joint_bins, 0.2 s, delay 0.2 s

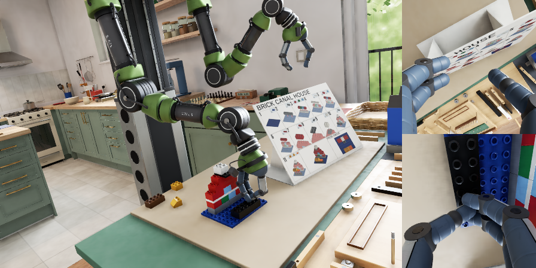R joints -14 4 76 -11 -53 -157, 486 -123 53, -20 3 -98, -98 8 20, 0, tips 0 -1 141, 12 1 144, -12 3 144. L joints 9 1 135 -23 -101 -155, 437 320 378, 0 0 -100, 69 72 0, 46, tips 0 32 146, 12 -30 146, -12 -31 147. Torso joints 814. Base. Camera 968 -731 467, -71 66 -25, 71 69 -17

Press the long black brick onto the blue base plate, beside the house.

128 129 126 128 129 128 0 128 127 129 128 129 129 128 129 129 128 128 128 128 128 128 92 128 128 128 128 128 128 128 128 128 128 128 128 128
